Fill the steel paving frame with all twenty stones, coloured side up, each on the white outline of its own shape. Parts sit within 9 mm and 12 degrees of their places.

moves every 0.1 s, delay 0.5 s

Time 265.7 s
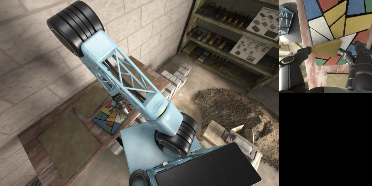C559 R463733350498600501425498566083t500444676i530596676m500550678r470594676e456551332

hold
Rt500517499i500509495r500510495
hold
Ri500509495r500510495
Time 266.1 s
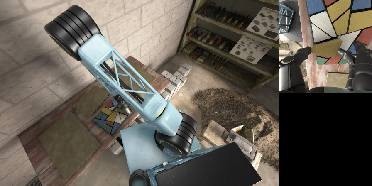C559 R465735350499600501425499566083t500444676i530596676m500550678r470594676e454552331

Ri500509494r500509494
Ri500509494r500509494
Ri500509494r500509494
Ri500509494r500509494
Ri500509493r500509493
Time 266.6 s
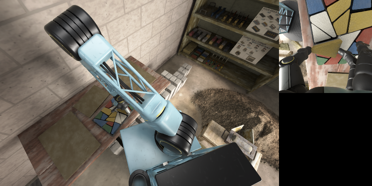C559 R465735350499600501425499566083t500444676i530604672m500550678r470603672e454552331

hold
hold
R500500501500499502500
R500502502500499503500
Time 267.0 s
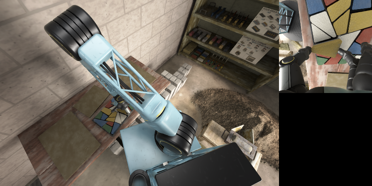C559 R465735350499600501425499566083t500443676i530614665m500549678r470614665e454552331

R500504502500500502500
R500506502
R501508501500500501500
R501510499500500501500
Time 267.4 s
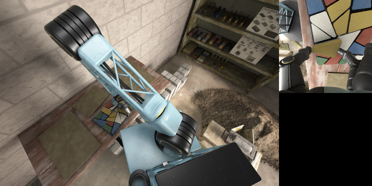C559 R465735350499600501424498566082t500443676i530622659m500549678r470621659e454552331

R501511497502500503500
R501510498504500505500
R501507500505500506500
R501505501505500505500e478521477
